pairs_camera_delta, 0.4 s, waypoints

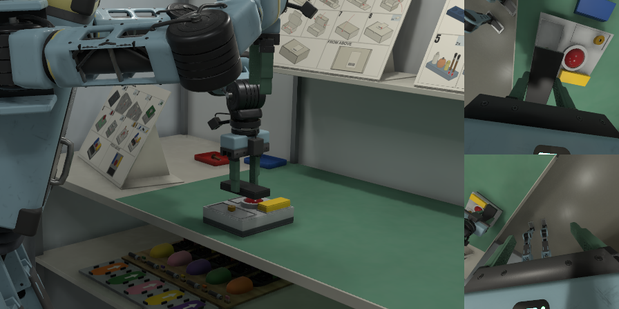R 51 -131 1363, -2 97 24, 13 24 -96, 110. L 29 68 1710, -1 97 24, 73 -16 66, 47. Base. Camera 1362, 2 -97 -23

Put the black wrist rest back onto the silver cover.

R: position x=+0 y=+0 z=+0 | L: position x=-29 y=+23 z=+38 rotation rx=+0.1 ry=-0.1 rz=+0.4 grip=-8 | base forward=+0 left=+0 turn_left=+0.0
